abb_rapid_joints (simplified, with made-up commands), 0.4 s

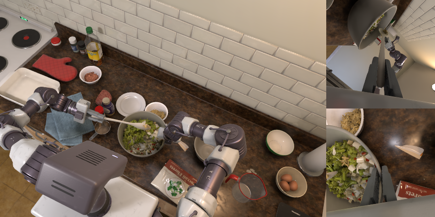R joints 87 11 -119 96 -48 -16 156, 505 4 91, 20 20 -96, 28 -95 -14, 10. L joints 6 63 -15 86 -64 52 132, 402 292 202, 19 -96 -19, 50 -7 86, 14. Torso joints 937. Camera 24 -150 1223, 48 19 -86, 46 -89 6
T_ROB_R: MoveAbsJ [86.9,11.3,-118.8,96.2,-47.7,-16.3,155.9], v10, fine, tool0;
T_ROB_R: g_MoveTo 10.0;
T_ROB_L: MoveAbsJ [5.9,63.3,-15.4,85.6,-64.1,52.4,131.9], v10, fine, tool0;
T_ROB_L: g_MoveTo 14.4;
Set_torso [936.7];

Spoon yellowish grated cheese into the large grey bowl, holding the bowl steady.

T_ROB_R: MoveAbsJ [87.1,10.7,-118.9,96.1,-48.6,-16.7,156.9], v10, fine, tool0;
T_ROB_R: g_MoveTo 0.4;
T_ROB_L: MoveAbsJ [1.8,59.2,-5.6,86.1,-67.6,49.9,155.3], v100, fine, tool0;
T_ROB_L: g_MoveTo 0.4;
